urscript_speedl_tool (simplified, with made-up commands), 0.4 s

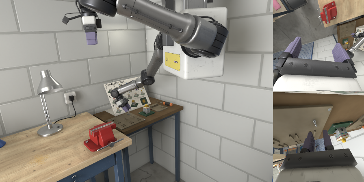R -113 567 1469, 51 85 -11, 52 -20 83, 28. L -198 -3 851, 0 100 0, -16 0 99, 94. Base. Camera 618, -2 27 96, 100 6 0

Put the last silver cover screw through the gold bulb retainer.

right: speedl(in_tool([0.002, -0.002, -0.002, 0.00, -0.03, 0.01]), a=5)
right: rq_move(179)
left: speedl(in_tool([0.000, 0.000, 0.000, 0.00, 0.00, 0.00]), a=5)
left: rq_move(0)
set_base([0.000, 0.000, 0.000])
